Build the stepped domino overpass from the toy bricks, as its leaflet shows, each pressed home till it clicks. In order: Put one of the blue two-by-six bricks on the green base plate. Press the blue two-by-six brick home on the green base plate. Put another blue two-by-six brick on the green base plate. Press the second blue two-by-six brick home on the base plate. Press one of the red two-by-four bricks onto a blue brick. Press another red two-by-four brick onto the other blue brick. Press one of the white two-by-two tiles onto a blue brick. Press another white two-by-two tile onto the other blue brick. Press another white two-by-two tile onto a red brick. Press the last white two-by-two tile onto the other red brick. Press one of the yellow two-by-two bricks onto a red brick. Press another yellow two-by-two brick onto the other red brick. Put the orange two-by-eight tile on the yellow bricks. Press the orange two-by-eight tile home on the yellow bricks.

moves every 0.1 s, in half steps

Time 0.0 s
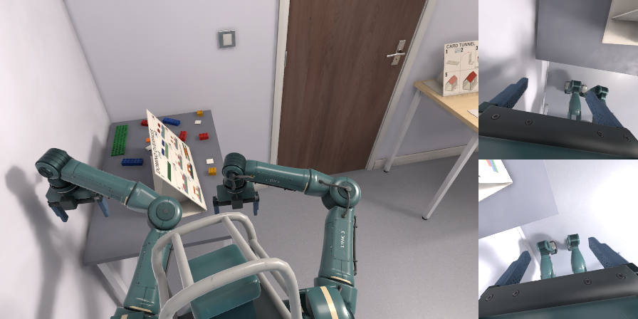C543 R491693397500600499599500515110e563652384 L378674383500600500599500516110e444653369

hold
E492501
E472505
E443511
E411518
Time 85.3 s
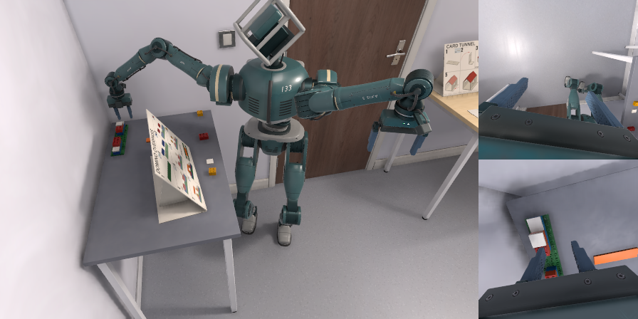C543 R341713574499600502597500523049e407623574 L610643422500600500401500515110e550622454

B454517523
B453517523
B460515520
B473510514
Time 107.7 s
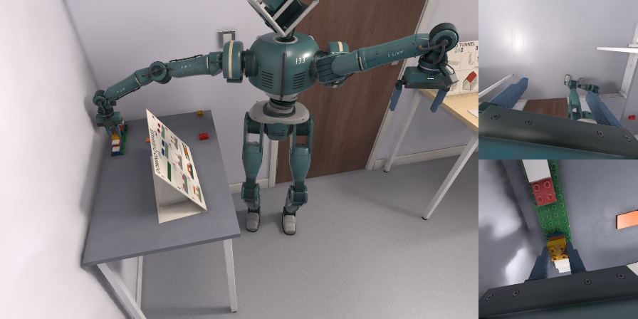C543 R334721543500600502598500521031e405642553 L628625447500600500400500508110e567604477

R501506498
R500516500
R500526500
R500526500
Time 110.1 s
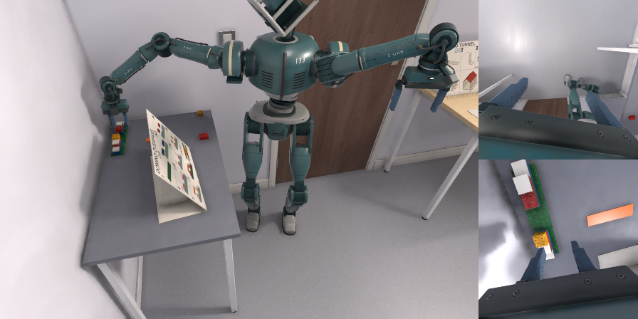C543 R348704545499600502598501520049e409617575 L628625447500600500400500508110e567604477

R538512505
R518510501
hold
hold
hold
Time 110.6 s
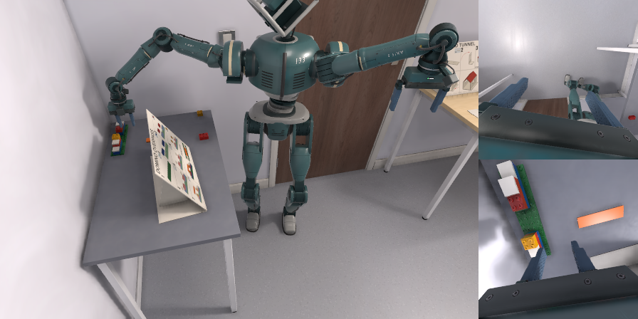C543 R353706546499600502598500520049e410615578 L628625447500600500400500508110e567604477

R500508500e500510500 L500508500e502510501
R500524500e500524500 L500522500e502524501
R500534500e500534500 L500532500e500534500
R500534500e500534500 L500532500e500534500
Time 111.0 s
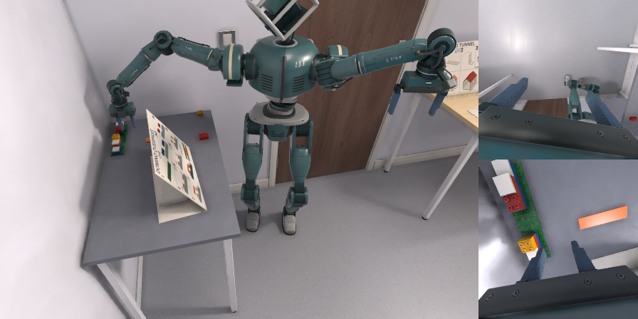C543 R353711546499600502598500520049e410619578 L628630447500600500400500508110e567608477

R500522500e500524500 L500524500e500524500
R500508500
hold
hold
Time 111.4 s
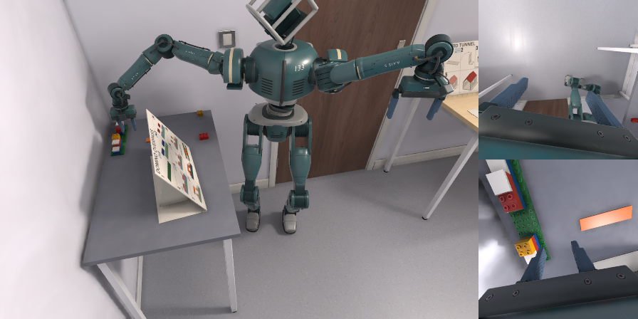C543 R353713546499600502598500520049e410622578 L628633447500600500400500508110e568611477

hold
hold
L500500500 B503500497
B512501486
B525502469
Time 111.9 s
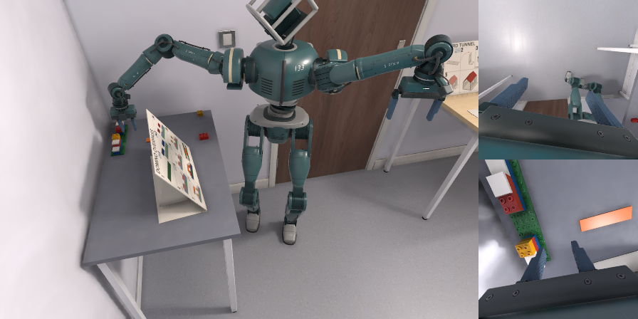C543 R353713547499600502598500519049e410622578 L626632444500600500400500510110e566611474

B538503453
B547504442
B553504435
B555504433
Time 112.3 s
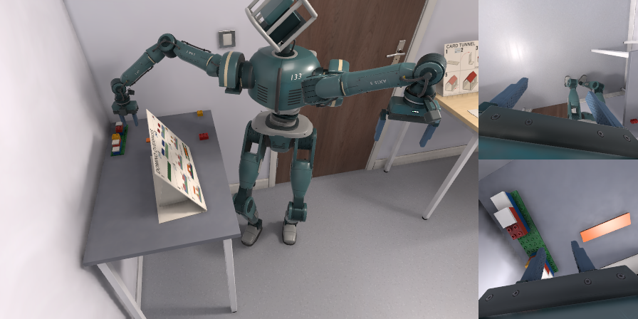C543 R352713559500600502600500502049e414622580 L605633412500600500403500526110e551611452

B553503435
B545503444
B536503455
B523502470
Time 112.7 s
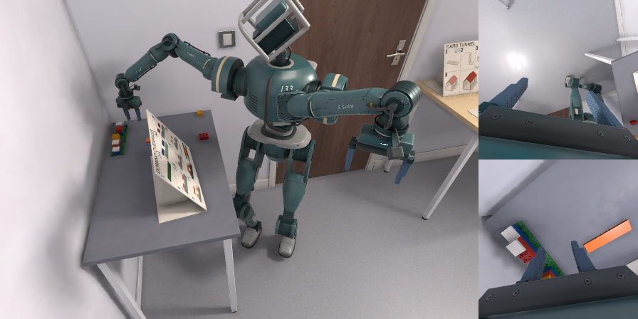C543 R353714571500600502599500485049e418622581 L577633382500600500409500542110e531611432

B510501486
hold
hold
hold
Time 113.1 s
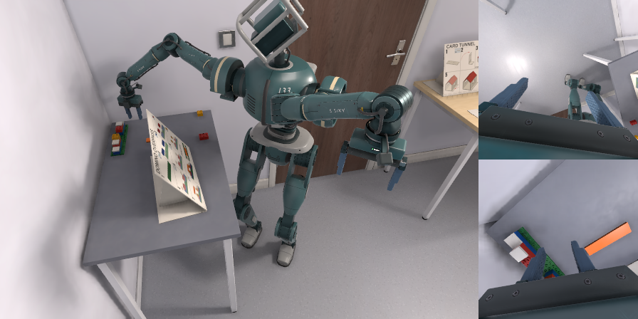C543 R354713573500600502598500483049e419622581 L573633379500600500410500544110e528611429

hold
hold
hold
R513502507504502500500
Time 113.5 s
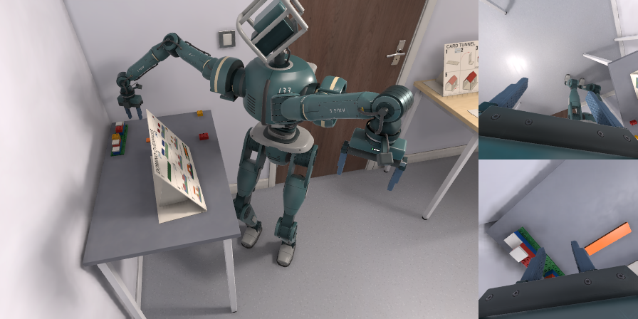C543 R354713573500600502599500483049e419622581 L573633379500600500410500544110e528611429

R531506513508504499500
R558518525514506499500
R581530531518506496500
R599536535520504496500
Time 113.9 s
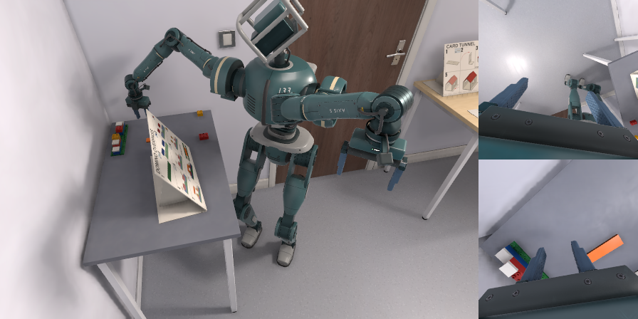C543 R365717578502599512598501479049e422616583 L573633379500600500410500544110e528611429

R607538535520500496500
R612534536518496496500
R612530536516492497500e513466493
R612524538512490497500
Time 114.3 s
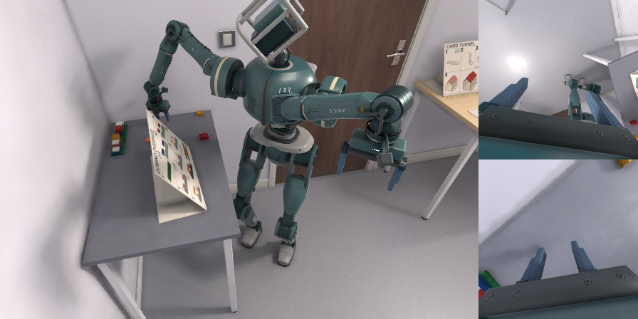C543 R389724586503597525598502482049e425607581 L573633379500600500410500544110e528611429

R612520540510486497500
R609512549508482499500e507474487
R607506553506478499500e521480506
R599498557504474500500e545486530
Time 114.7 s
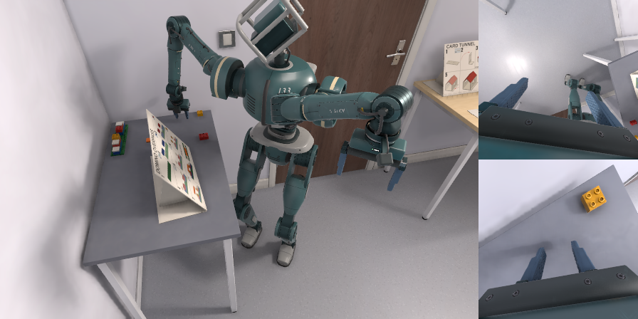C543 R413727596500595531600501495049e428601580 L573633379500600500410500544110e528611429

R590492560504470500500e567488548
R571490556502470500500e570488546
R553490550500476498500e559490533
R533492537502482498500e542494520
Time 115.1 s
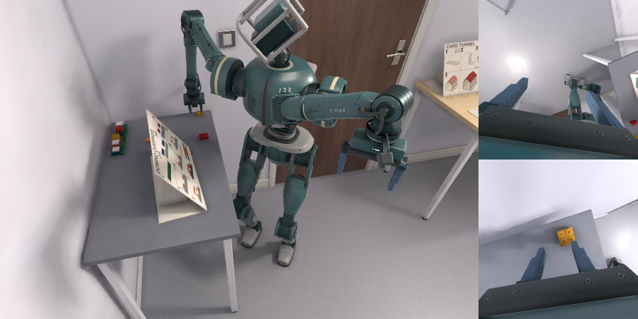C543 R429725608494595531599501515049e443599590 L573633379500600500410500544110e528611429

R516496525502488500500
R507500511
hold
hold
hold
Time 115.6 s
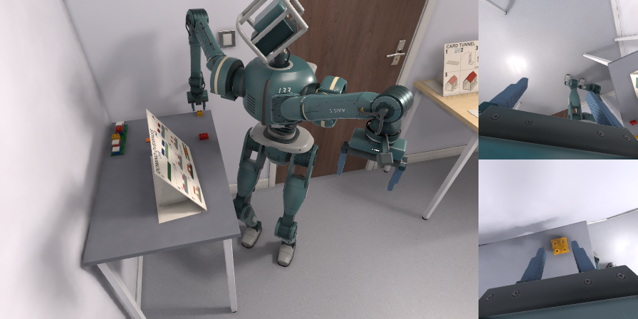C543 R432725611493595532598501521049e446599592 L573633379500600500410500544110e528611429

R502510502500498498500
R502520504
R502528502
R502528500
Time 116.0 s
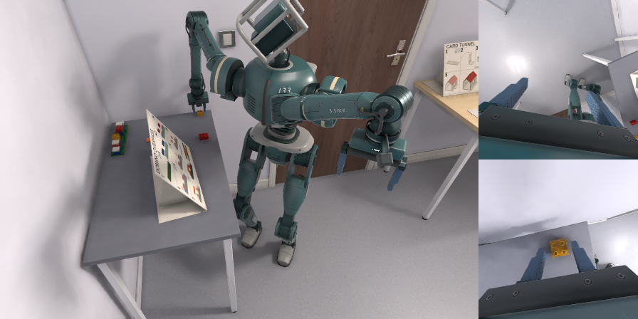C543 R432728612493595532598500522049e446602594 L573633379500600500410500544110e528611429

R500522500502500500500
R500514502
R500508500
hold
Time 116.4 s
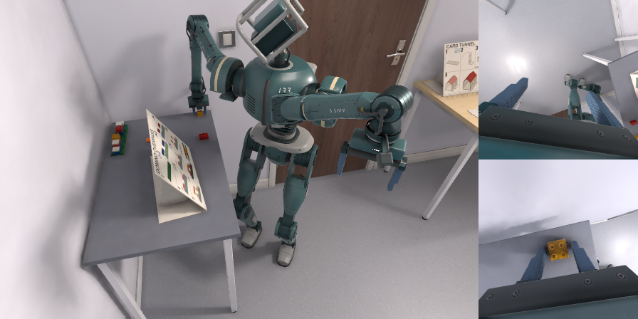C543 R432732612493594532598500522049e446606596 L573633379500600500410500544110e528611429

hold
R500500500500500500460
R500500500500500500460
R500500500500500500460
R500500500500500500460
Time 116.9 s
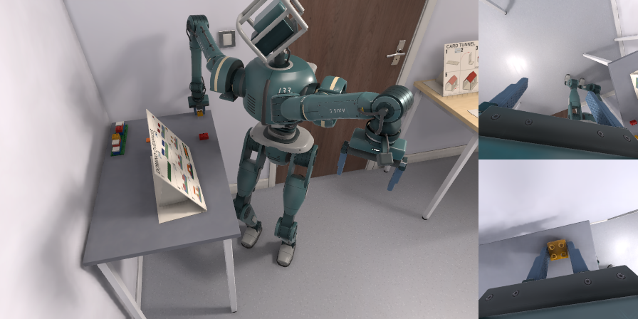C543 R432732612493594532598500522032e446606596 L573633379500600500410500544110e528611429

hold
hold
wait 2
R493492491
R480484480
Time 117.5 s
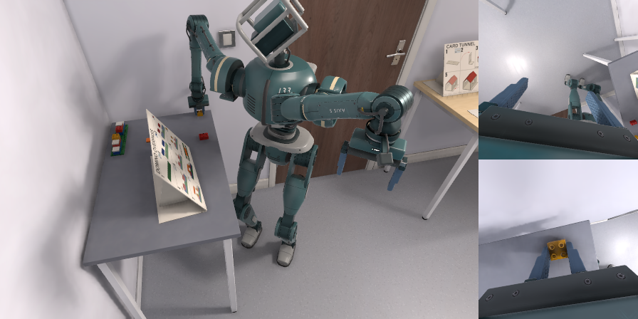C543 R432731611493594532598500522031e445605595 L573633379500600500410500544110e528611429

R454484462500502500500
R431488444
R416494433500504500500
R406496434
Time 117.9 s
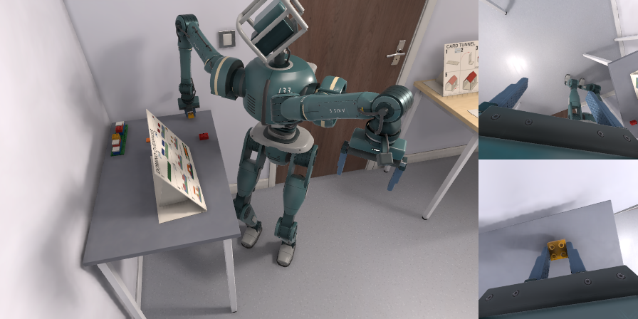C543 R418729600494594533598499520031e433603586 L573633379500600500410500544110e528611429

R398494437500502500500
R396492441
R393490443498502500500
R391488449e479524492
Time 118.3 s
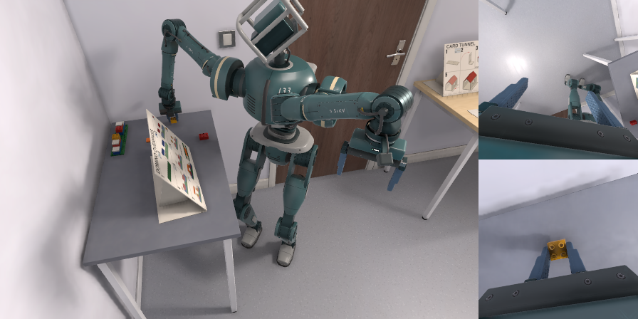C543 R396727587495594533598499518031e422604575 L573633379500600500410500544110e528611429

R389486454e484532503
R390484458
R388480462
R387478466
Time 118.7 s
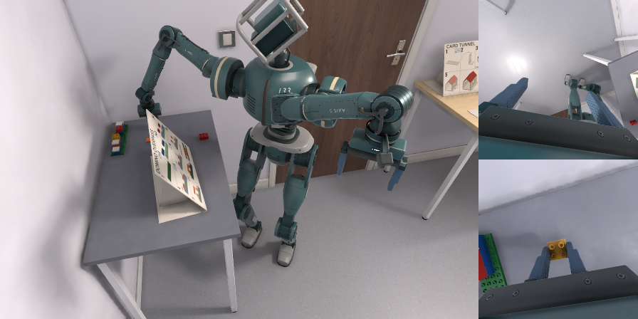C543 R371724578495595532598499518031e418612575 L573633379500600500410500544110e528611429

R387476468
R387476470502498502500
R387478472502496502500
R391480473
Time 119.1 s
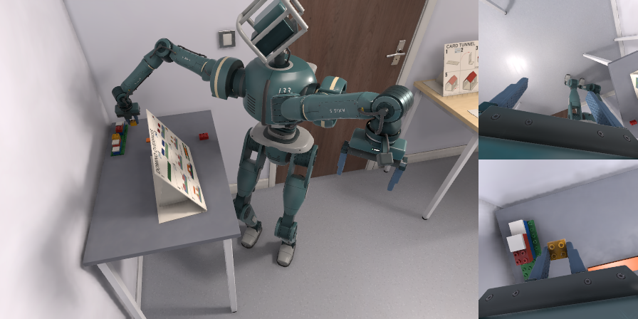C543 R347719571495594533598499519031e410627571 L573633379500600500410500544110e528611429

R408486478500496502500
R424492483
R451502488
R473508492
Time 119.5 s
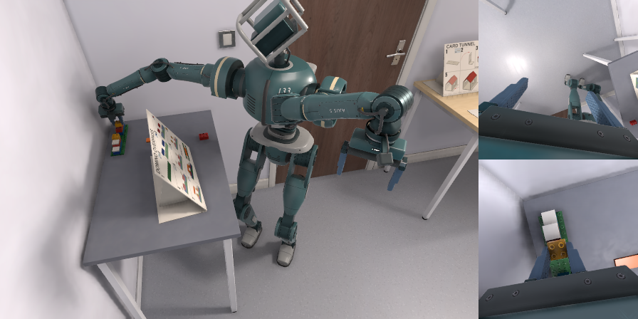C543 R331717566495595532598499520031e405644562 L573633379500600500410500544110e528611429

R488506497
R496502500
R498500502
hold
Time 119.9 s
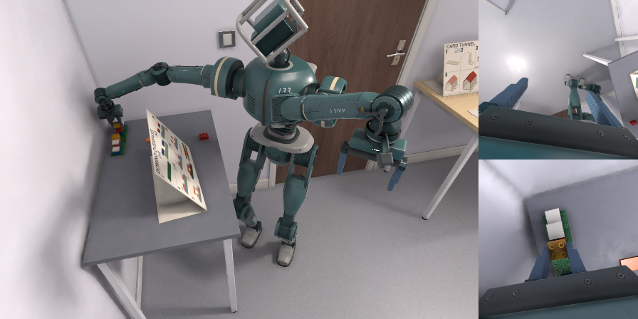C543 R330718566494594533598499521031e404646561 L573633379500600500410500544110e528611429

hold
R500506500
R500510502
R502510502
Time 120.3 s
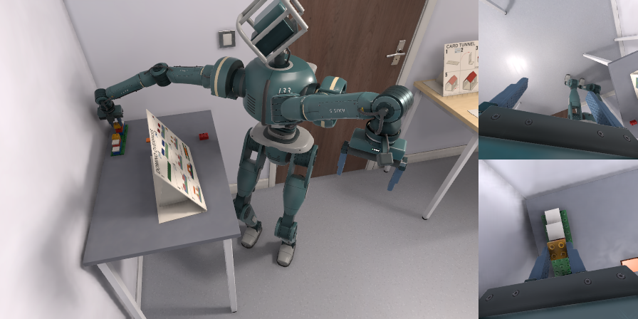C543 R330720566494594533598499521031e404647560 L573633379500600500410500544110e528611429

R500508502
hold
hold
R500502502
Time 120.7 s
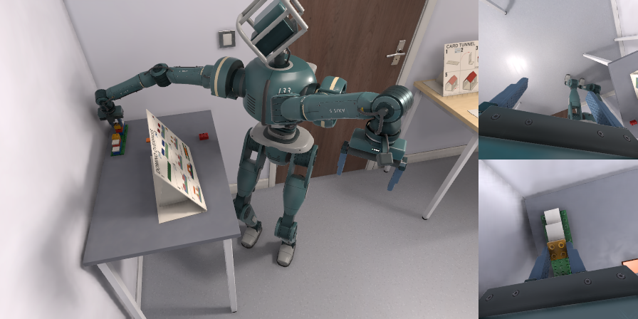C543 R330720566494594533598499521031e404647560 L573633379500600500410500544110e528611429

R500506502
R500516500
R500526500
R500528500
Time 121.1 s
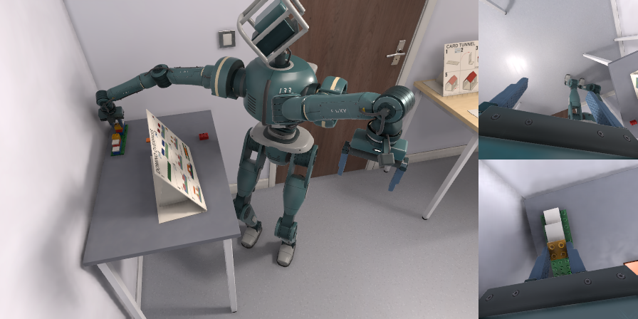C543 R330722567493594533598500521031e404648559 L574633379499600500410500544110e528611429

R500522498
R500512498
R500504500
R500502500
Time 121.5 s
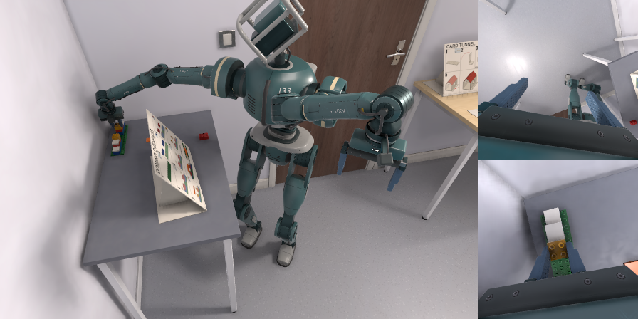C543 R330722567493594533598500521031e404648560 L573633379500600500410500545110e528612429

hold
hold
hold
R500502500502500498518
hold
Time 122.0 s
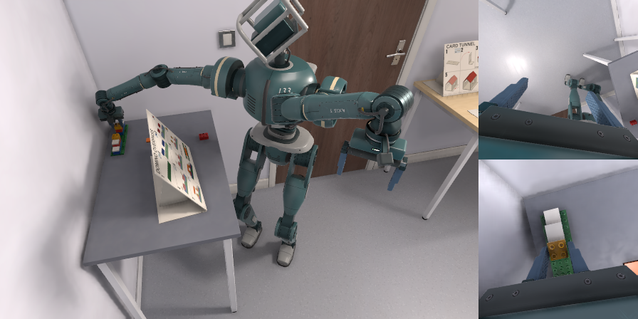C543 R330722566494594533598499521040e404648559 L573633379500600500410500544110e528611429

R500502498500500500500
hold
R500496502
R500486500
